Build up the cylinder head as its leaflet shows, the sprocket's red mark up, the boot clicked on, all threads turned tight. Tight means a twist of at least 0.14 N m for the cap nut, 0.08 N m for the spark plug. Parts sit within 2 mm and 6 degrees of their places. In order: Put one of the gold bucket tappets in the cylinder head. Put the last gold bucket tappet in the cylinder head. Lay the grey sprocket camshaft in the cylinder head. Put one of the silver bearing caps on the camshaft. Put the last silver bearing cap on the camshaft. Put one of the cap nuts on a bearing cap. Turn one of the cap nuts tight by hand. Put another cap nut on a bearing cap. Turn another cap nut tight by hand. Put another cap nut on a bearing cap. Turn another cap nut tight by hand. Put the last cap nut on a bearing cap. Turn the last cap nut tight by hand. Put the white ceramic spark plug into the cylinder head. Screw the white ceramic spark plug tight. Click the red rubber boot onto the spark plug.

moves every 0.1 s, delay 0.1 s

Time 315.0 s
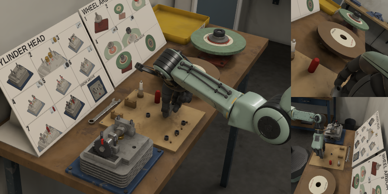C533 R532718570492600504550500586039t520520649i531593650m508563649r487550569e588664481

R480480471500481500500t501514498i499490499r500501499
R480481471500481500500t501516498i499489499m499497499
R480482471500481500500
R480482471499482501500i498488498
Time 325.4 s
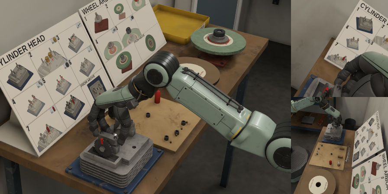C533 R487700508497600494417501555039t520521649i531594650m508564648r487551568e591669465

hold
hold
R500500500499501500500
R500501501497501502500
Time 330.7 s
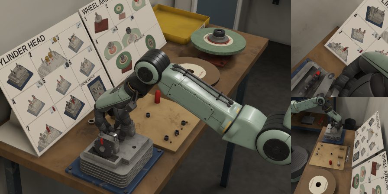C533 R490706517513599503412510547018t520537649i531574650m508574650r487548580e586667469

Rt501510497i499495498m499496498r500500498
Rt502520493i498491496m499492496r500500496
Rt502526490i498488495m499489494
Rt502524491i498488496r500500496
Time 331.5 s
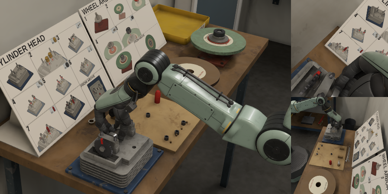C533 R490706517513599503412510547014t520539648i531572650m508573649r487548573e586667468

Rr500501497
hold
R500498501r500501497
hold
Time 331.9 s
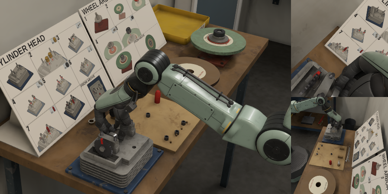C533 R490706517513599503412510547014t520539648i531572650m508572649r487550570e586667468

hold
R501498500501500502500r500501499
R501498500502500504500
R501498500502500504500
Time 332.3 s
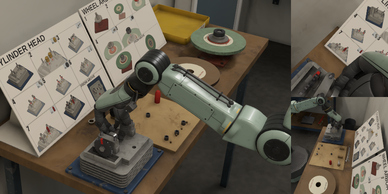C533 R490706517512599503412509547014t520539648i531572650m508572649r487551568e587667468

R501498500502500504500
hold
hold
hold
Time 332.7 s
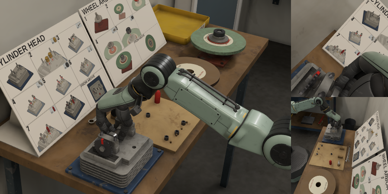C533 R490706517507600506412503547014t520539648i531572650m508572649r487551567e590669467

R501499500500500501500
R501499500501500502500
hold
hold
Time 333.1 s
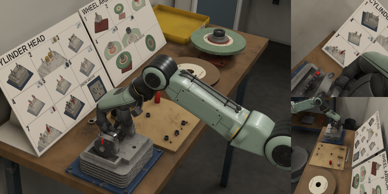C533 R490706517505600507412501547014t520539648i531572650m508572649r487551567e591669466

Rt501518495i498490497m500491497
Rt500506498i499497499m500497499
Rt500499500i500501500m500501500
hold
Ri500501500m500501500
Rt500500499m500501500
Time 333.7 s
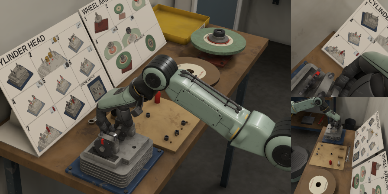C533 R490705517505600507412501547018t520537649i531574650m508574650r487551567e591669466

Rt500498500i500503500m500503500
Rt500493500i500507500m500507500r500499504
Rt500490500i500510499m500510499r500499506
R500500500t500490500i500510500m500510500r500499506
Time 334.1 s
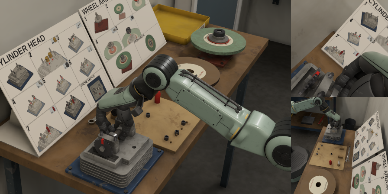C533 R491705517505600507412501547024t520534648i531578650m508577650r487551568e591669466

Rr500499507
Rr500499506
Rr500499505
hold
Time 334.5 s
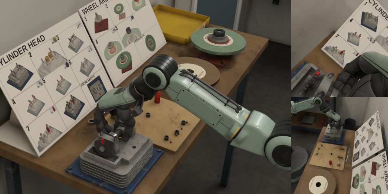C533 R491705517505600507412501547043t519525648i531587650m508587650r487549577e591669466

hold
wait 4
R500501500
hold
hold
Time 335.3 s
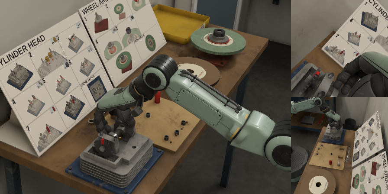C533 R491706517505600507412501547044t519524648i531587650m508587650r487549579e591669466

hold
R500493500
R500486500
R500482500
R500483500
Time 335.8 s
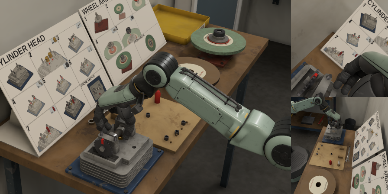C533 R491703517505600507412501547044t519524648i531587650m508587650r487549579e591669466

R500490500
hold
hold
hold
Rt500496501i499506501m500496498
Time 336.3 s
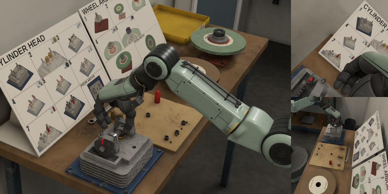C533 R491698517505600507412501547044t519524648i531587650m508587650r487549579e590668467

Rt500485502i496518502m498480485
Rt500472501i493529500m499468463
Rt500469498i493526498m500472453
Rt500478497i493519496m502486462
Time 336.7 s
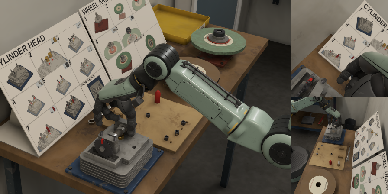C533 R491698517505600507412501547069t519498650i524616651m507555613r487549579e590668467

hold
Rm500499492
Rm500501495
Rm500501496
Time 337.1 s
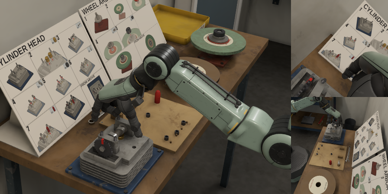C533 R491698517505600507412501547082t519487648i520625648m508551593r487549579e590668467

hold
R501497501t500507501i499491502
R504491504500501500500t500511501i499488502
R511492509500503501500t500512501i500486501
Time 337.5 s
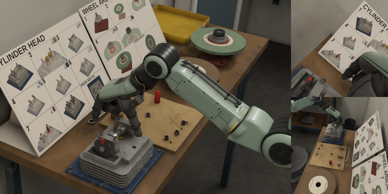C533 R491697517505600507412501547076t519491648i519620650m508552590r487549579e590668467

R521501516499506502500t500511500i500489500
R529511523499508502500t500511500i500490500
R533516527500509502500t500510499i500490495
R535518528500510502500t500510495i500491492
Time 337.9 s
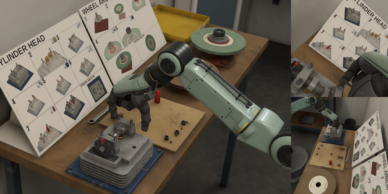C533 R501699525503600506417499556054t519506649i519606650m508552590r487549579e595670467

R536519527500510502500t501511487i500504501
R535519527500510502500t502511483
R535519527500510502500t502508485
R534519527500510502500t501507492
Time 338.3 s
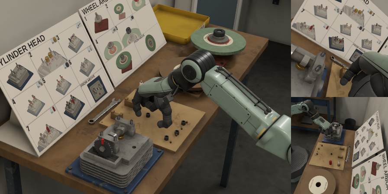C533 R517707537500600505427497568039t521521634i519606650m508552590r487549579e606673464

R533518526500509502500t500508497
R530517524501508502500t500510499
R526517520501508502500t500506500
R521517516501507501500
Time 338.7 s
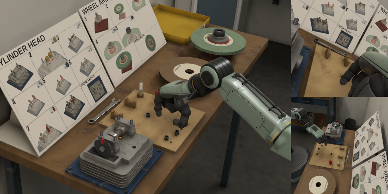C533 R531715547497600505436494577029t522531629i519606650m508552590r487549579e612674462

R515517511501505501500
R509516507501504500500t500499500
R503514503t499491504i501495500m500500499
R500509501t499488503i500499500m500500499
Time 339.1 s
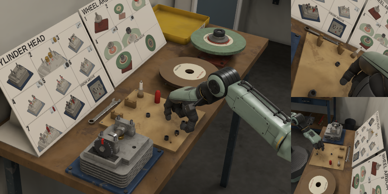C533 R537722551496600506442493581029t522532629i519606650m508552590r487549579e615674460

R500504499500500500500t500494499i500497500m499500500
Rt501503497i500495496m500500501
Rt501508498i500492490
Rt500508499i501491485
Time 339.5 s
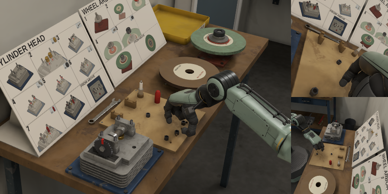C533 R537724551496600506442493582031t522526629i520599648m508552590r487549579e615674460

Ri502492485
Rt500502500i502491491
Ri502491496
Ri501490499
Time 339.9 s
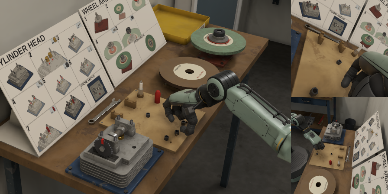C533 R537724551496600506442493582019t522532629i522587631m508552590r487549579e615674460

Ri501494500
Ri500495500
Rt500501500
Rt500502500i500498500
R500502501t501503498i501495498m500500499r500500499
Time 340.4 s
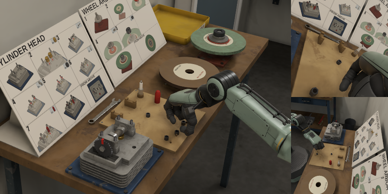C533 R537724551496600506442493581014t522533629i523578631m508552590r487549579e615674460

R500508501t500500499i500500499r500499500
R499515501t500501500i500501500
R499516501r500500501
R500512501m500500501
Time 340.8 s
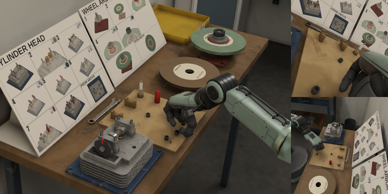C533 R537728552496600505442493581011t522534628i524577630m508552589r487548579e615674460

R501507500
hold
hold
hold
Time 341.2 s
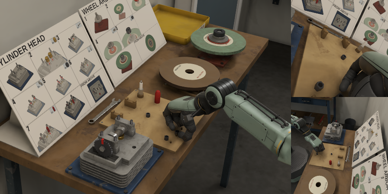C533 R537731552496600506442493581010t522536628i523578630m508552590r487548580e615674460

Rt500500501i500499500
Rt500504500i501495500
hold
Rt500503500i501495500
Ri500495500
Rt500496500i500495500
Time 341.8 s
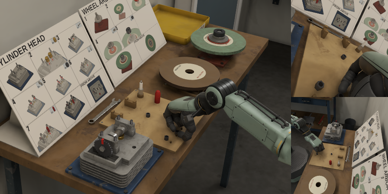C533 R537731552496600505442493581004t522539628i524573630m508552590r487548580e615674460

Ri500495500
Rt500498501i500499500
Rt500502500i500499499m500500498r500500498
Rt500504499i500499498m500499496r500500496
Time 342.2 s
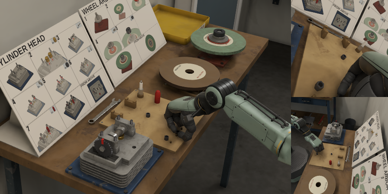C533 R537731552496600506442493582005t522537628i524568631m508552590r487548580e615674460

Rt500504499i500497499
R499501500m500500496r500500496
Rt500503500m500500496r500500497
Ri501497499m500500496r500500497
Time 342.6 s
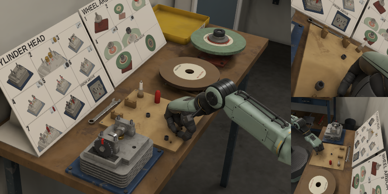C533 R537731552496600506442493582002t522539628i525567630m508552585r487549575e615674460

Rt501504499m500500496r500501497
R500499500t501505499i501495498m500500496r500501497
R500491500t501506498i501494497m500500497r500501497
R499481499500502500500m500501497r500501497
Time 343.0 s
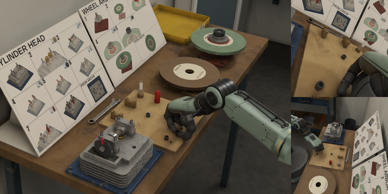C533 R537731552496600505442493581001t522540628i525567631m508552580r487549572e615674460

R494471494500505500500t501506498i501494497
R488466487500508500500m500501498r500501498
R479468479500509500500m500501498r500501499
R472472471500510500500
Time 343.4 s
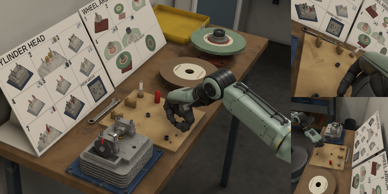C533 R535719549496600506449493585001t522540628i525567631m508553577r487551568e614674459

R468476467500511500500
R468478466499511500500
R468478466499510500500
R468478466499510499500
